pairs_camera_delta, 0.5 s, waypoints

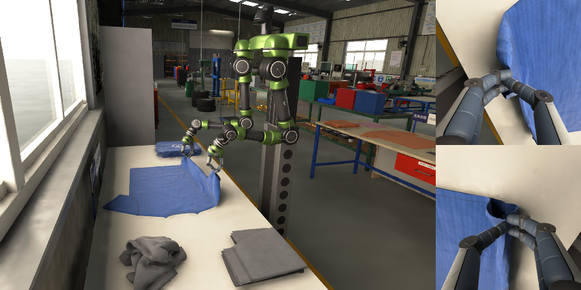R -213 80 2063, -3 96 28, 85 -13 51, 0, tips 0 -6 141, 12 6 144, -12 5 144. L -15 143 1611, -3 96 28, -100 -3 1, 0, tips 0 -1 140, 12 -2 143, -12 -3 143. Base. Camera 746, 3 -96 -28

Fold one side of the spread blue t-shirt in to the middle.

R: position x=-30 y=-3 z=-9 rotation rx=-0.1 ry=+0.0 rz=+0.0 thumb thumb_x=+0 thumb_y=+20 thumb_z=-12 index index_x=+0 index_y=-17 index_z=-9 middle middle_x=+0 middle_y=-17 middle_z=-9 | L: position x=-88 y=-10 z=-28 thumb thumb_x=+0 thumb_y=-16 thumb_z=-11 index index_x=+0 index_y=+16 index_z=-9 middle middle_x=+0 middle_y=+17 middle_z=-9 | base forward=+0 left=+0 turn_left=+0.0
